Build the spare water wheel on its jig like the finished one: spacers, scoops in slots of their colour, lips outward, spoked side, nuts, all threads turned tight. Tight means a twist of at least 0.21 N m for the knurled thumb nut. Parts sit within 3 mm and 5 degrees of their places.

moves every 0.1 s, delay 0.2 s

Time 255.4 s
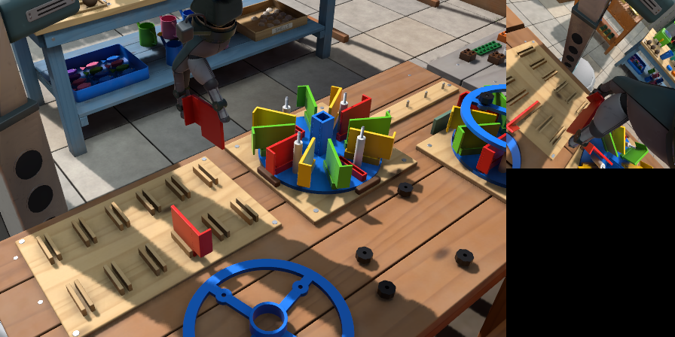C539 R479622441521593470434536566087t515496625i521598626m504597626e434505478

B563500502
B565500503
B565500503
B562500502
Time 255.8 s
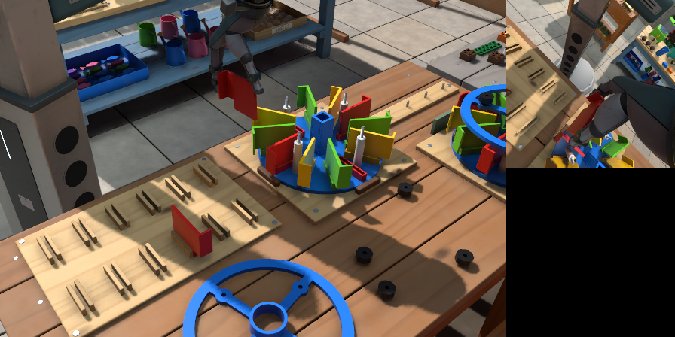C539 R492622461521593470434536566087t515496625i521598626m504597626e444505495

B556500502
B548500502
B539500501
B528500501
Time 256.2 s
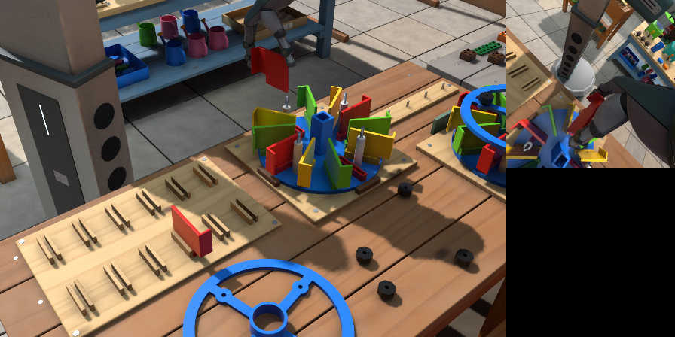C539 R506622483521593470433536565087t515496625i521598626m504597626e459505517

B515500501
hold
hold
hold
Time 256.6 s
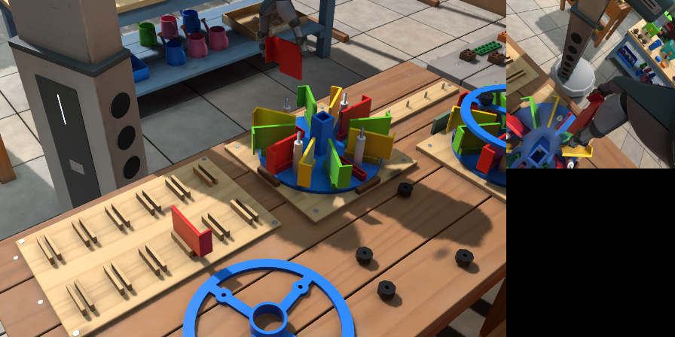C539 R512622493521593470433536565087t515496625i521598626m504597626e465505528

hold
hold
R503507493500500499500
R507516486
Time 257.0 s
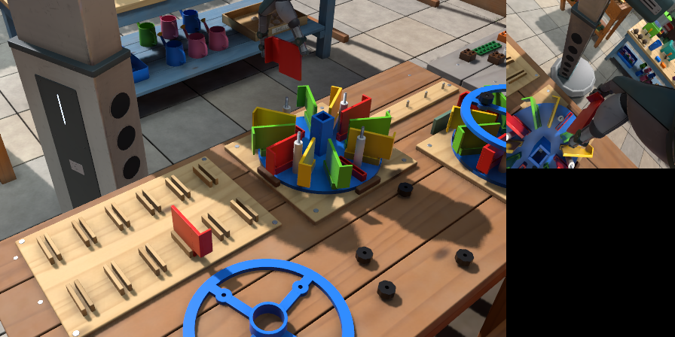C539 R511622492521593470433536565087t515496625i521598626m504597626e465505528

R506527488500501499500
R504533494
R501536499
R500535500
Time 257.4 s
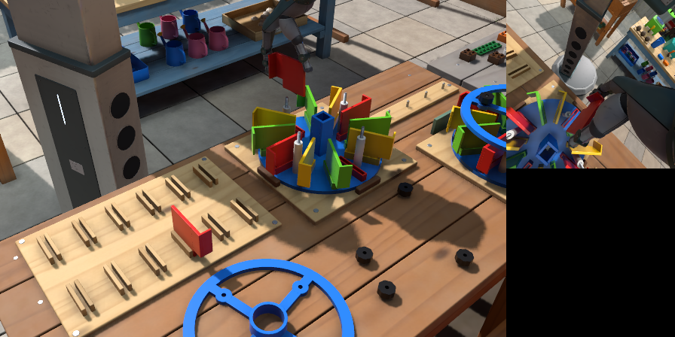C539 R513631488522593470434537565087t515496625i521598626m504597626e468511525

R500529500
R500520500t499515502i499483502m501495500
R499510501
R500503501
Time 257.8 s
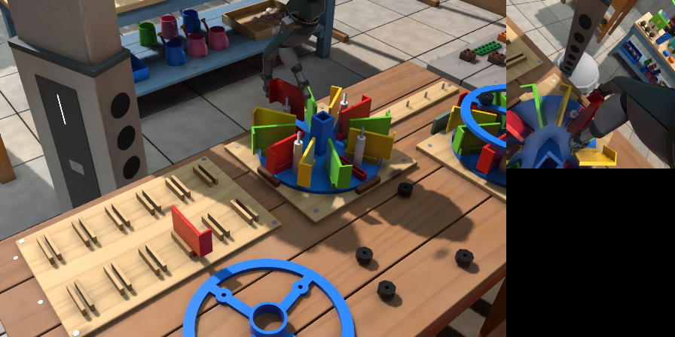C539 R514645487522593469434537565087t515496625i521598626m504597626e474520521

hold
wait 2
R499501500t501516502m500495500
R499503500
R500505500
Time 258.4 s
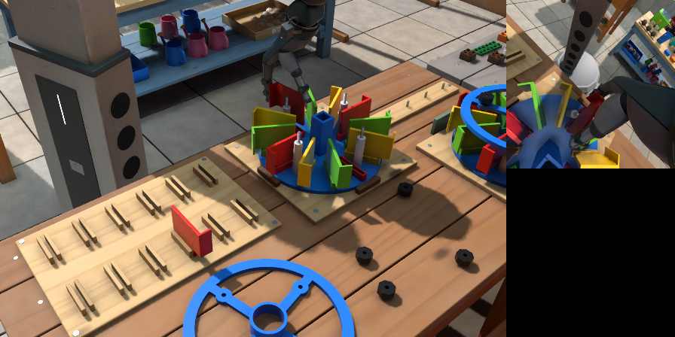C539 R514646488522593469434537565087t514495625i521598626m504597626e475521521

R500505500
R499504500
R500503500t502516502
R501502501500500500500
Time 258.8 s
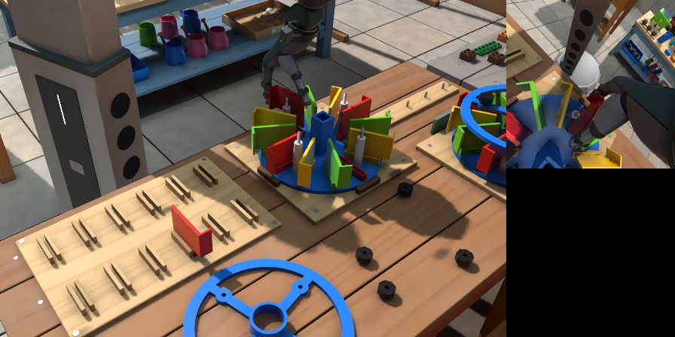C539 R514648488522593469434537565087t514495625i521598626m504597626e475522520

R502501502
R503501502
R502501502
R500501501
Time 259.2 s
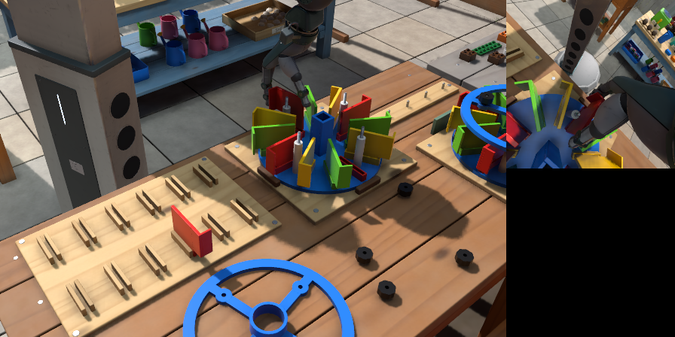C539 R514648488522593469434537565087t515495625i521597626m504597626e476523520

R497501501
R497501501
R497501501
R498501501
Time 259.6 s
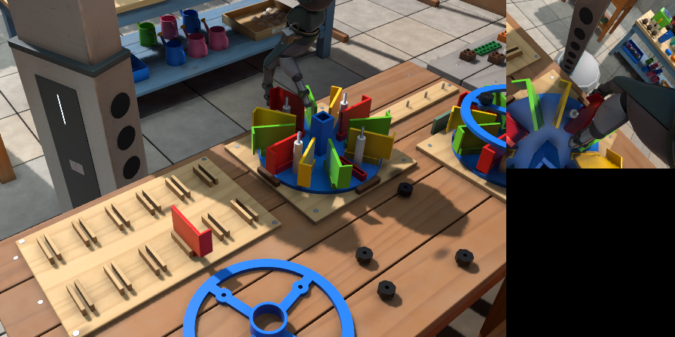C539 R514649489522593469434537565087t515495625i521597626m504596626e476523521

hold
R500501500
R500502500
R500503500
